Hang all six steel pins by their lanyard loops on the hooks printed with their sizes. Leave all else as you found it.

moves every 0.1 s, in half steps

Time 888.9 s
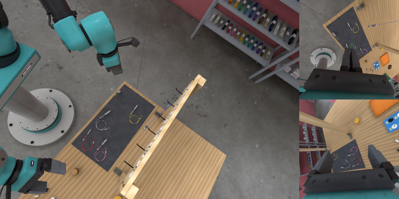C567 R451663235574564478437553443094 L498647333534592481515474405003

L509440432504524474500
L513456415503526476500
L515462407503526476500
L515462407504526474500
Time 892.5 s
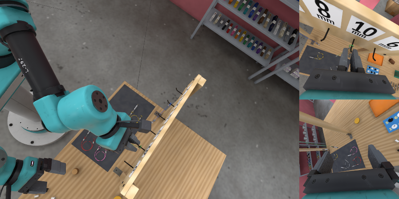C567 R451663235574564478437553443094 L513626260561571465460489409011

L490502508
L473506519
L458514532501498506500
L446528541503492515500
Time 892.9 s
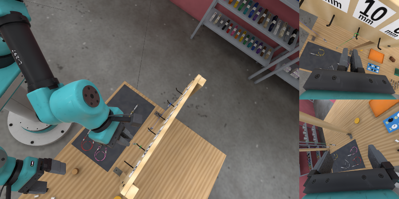C567 R451663235574564478437553443094 L506628265559573466462488408011

L440548548503488523500
L440564550504486530500
L446576549505484532500
L452584542507482532500
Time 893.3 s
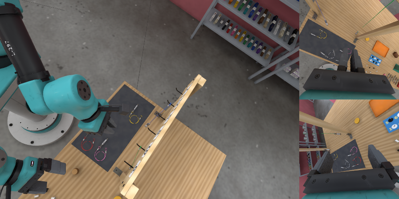C567 R451663235574564478437553443094 L495640275548583473473484405011

L459590538507482534500
L463592537505484534500
L470592532505484532500
L473596529505482532500
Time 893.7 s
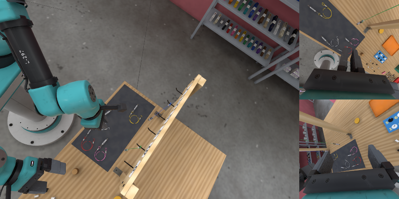C567 R451663235574564478437553443094 L487660282529594481490483402011

L478598526505482534500
L480598524505484534500
L485600519505484532500
L490600516505484532500
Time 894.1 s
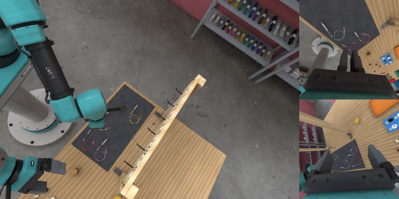C567 R451663235574564478437553443094 L482682288507599486506486401011

L495602513505482532500
L498600508505482532500
L503594503505484532500
L509586498505484532500
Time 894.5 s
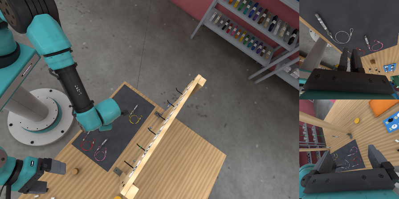C567 R451663235574564478437553443094 L482706289482598490524494403011

L513568495504486528500
L512550492503488523500
L508526493501492513500
L504512499
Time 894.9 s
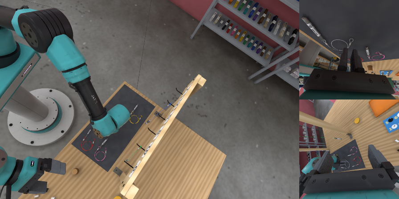C567 R451663235574564478437553443094 L484716288469594490532500405011

L502500500500500500500
L500500500
hold
hold
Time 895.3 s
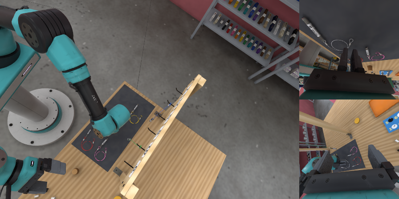C567 R451663235574564478437553443094 L484716288469594490531500405011

L492518498500504500500
L486534497500506502500
L486534497
L494520499
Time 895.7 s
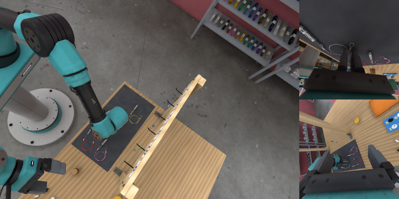C567 R451663235574564478437553443094 L482722288468594491529500404011

L496510499
hold
hold
L500502500500500500489
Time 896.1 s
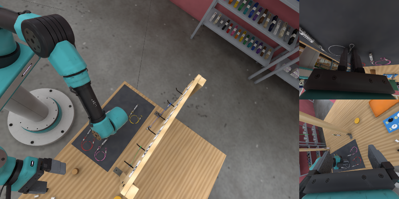C567 R451663235574564478437553443094 L482722288468594491529500404011

hold
hold
hold
hold
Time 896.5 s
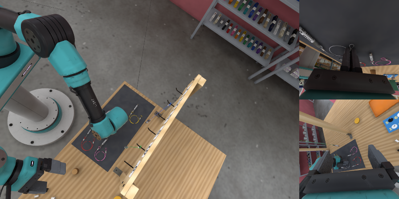C567 R451663235574564478437553443094 L482722288468594491529501404003

hold
hold
L500488498
L500472500498500498500
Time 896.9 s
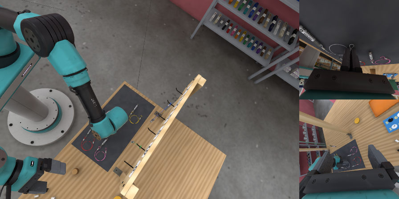C567 R451663235574564478437553443094 L482721288468594491529500404003

L500450508497504493500
L500434520497510487500
L499422531497514479500
L500414539497518475500
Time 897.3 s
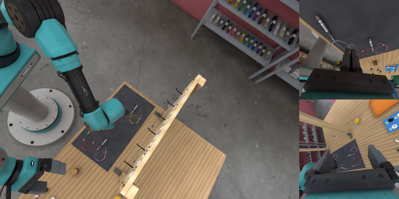C567 R451663235574564478437553443094 L482705293479597490521495402003

L499410543497520475500
L498414545497518475500
L501414543496518472500
L501414541495520474500
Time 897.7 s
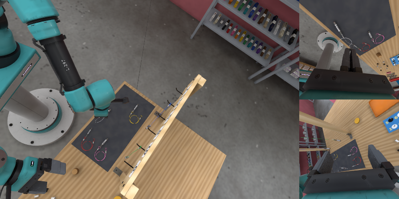C567 R451663235574564478437553443094 L482686302498599489504489401003

L500412537495520474500
L501412533496518472500
L500414529496518472500
L501412525495518474500
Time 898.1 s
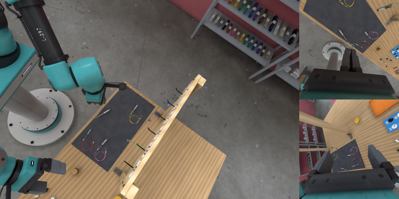C567 R451663235574564478437553443094 L482667309516598485488487402003

L502412517495518474500
L504414509495518474500
L512420494495518474500
L525426479496520472500
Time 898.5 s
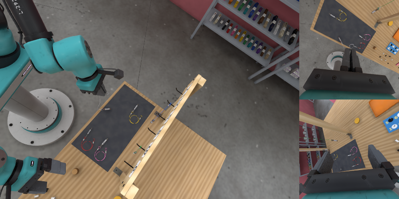C567 R451663235574564478437553443094 L483650310530593479473488404003

L539434464496520472500
L547438453494518472500
L553442448495518474500
L553442446495518474500
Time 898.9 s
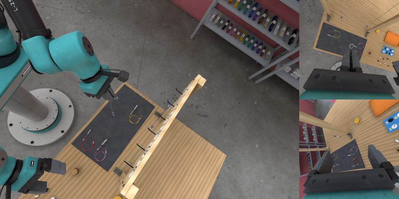C567 R451663235574564478437553443094 L494634299546583470456493411003

L555446447494518472500
L553448448494518472500
L553458448495516476500
L553464446496512483500
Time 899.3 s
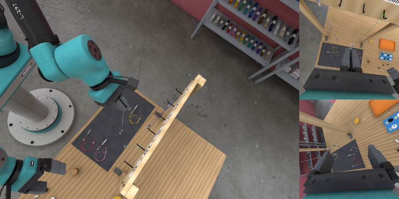C567 R451663235574564478437553443094 L506624288557573461444499417003

L551472446498506491500
L547478447
L538486457
L527492469
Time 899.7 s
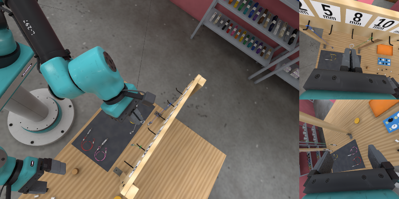C567 R451663235574564478437553443094 L515620278558571460443500418003

L514496485
hold
hold
hold
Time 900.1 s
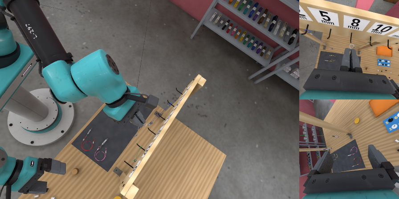C567 R451663235574564478437553443094 L516619277558571460443500418003

hold
hold
hold
L509510496
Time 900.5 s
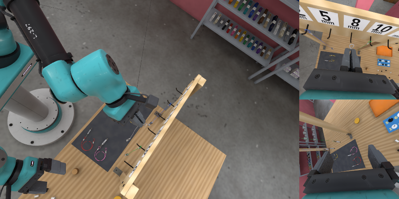C567 R451663235574564478437553443094 L516620277558571460443500418003

L516520491
L517524489
L514520491
L514520491
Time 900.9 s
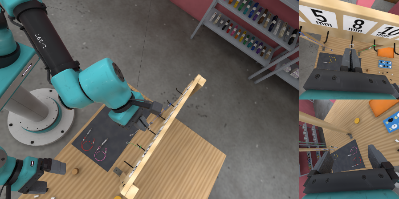C567 R451663235574564478437553443094 L520625274558571460443500418003

L515518489
L510510494
L504502499
hold
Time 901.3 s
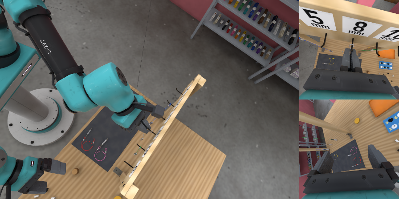C567 R451663235574564478437553443094 L522626273558571460443500418003

hold
hold
hold
L500500500500500500510
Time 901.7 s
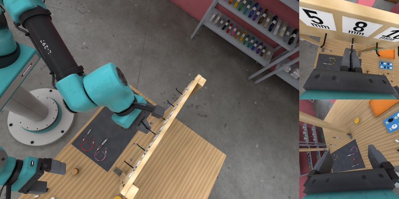C567 R451663235574564478437553443094 L522626273558571460443500418003

L500500500500500500508
hold
hold
hold
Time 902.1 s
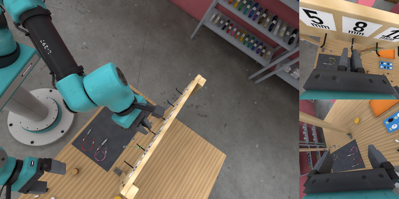C567 R451663235574564478437553443094 L522626273558571460443500418011

L492500507
L483502513
L472508523499494504500
L466516531496488509500
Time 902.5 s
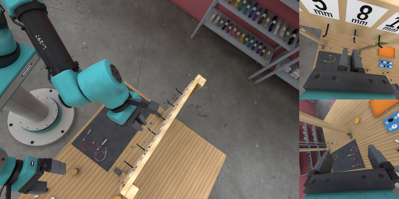C567 R451663235574564478437553443094 L517628277557572461445498416011

L467528538495480515500
L472540541495474521500
L479548538495472523500
L486552536495472523500
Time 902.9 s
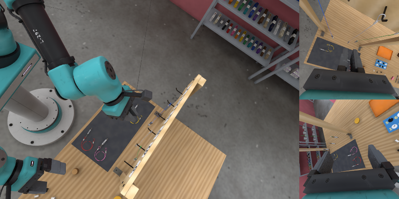C567 R451663235574564478437553443094 L512635284554578467461488409011

L491558533495472523500
L495558532495472523500
L499558531495472523500
L505558526493472523500
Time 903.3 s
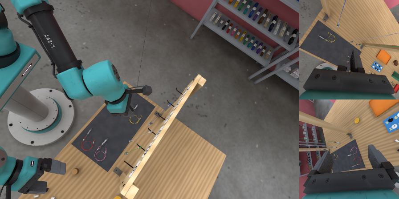C567 R451663235574564478437553443094 L511648291545585474484479403011

L507558524493472523500
L507560524495472523500
L510560521495472523500
L512558519495472523500
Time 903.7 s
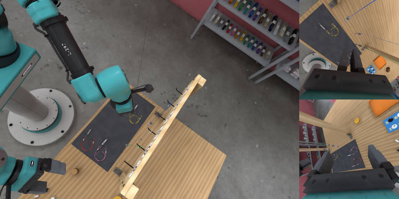C567 R451663235574564478437553443094 L513663297533592479513473404011

L514560520495472523500
L515560518495472521500
L517562516495472521500
L517562514495472523500
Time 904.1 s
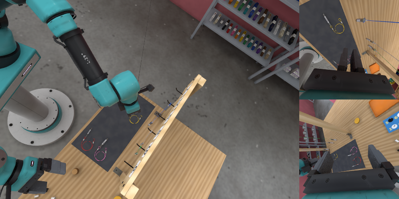C567 R451663235574564478437553443094 L516676301521596480537474411011

L519560515493472523500
L520560513493472523500
L520562511495472523500
L523564509495472523500
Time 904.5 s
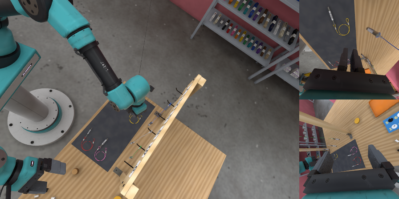C567 R451663235574564478437553443094 L521690303508597479560478423011

L523562509493472523500
L523562507493472523500
L524562503495472521500
L524564501495472521500
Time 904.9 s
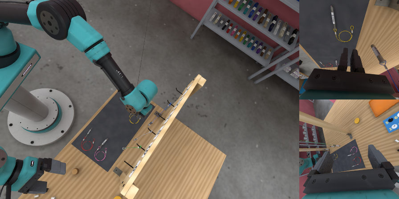C567 R451663235574564478437553443094 L525702305498597475576486436011

L523560499495472523500
L521552497493472523500
L518542494494476519500
L513530495497482516500
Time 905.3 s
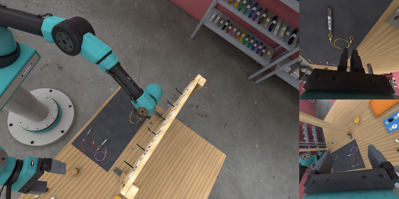C567 R451663235574564478437553443094 L530714304487594469589498455011

L509516496498488510500
L504508501
hold
hold
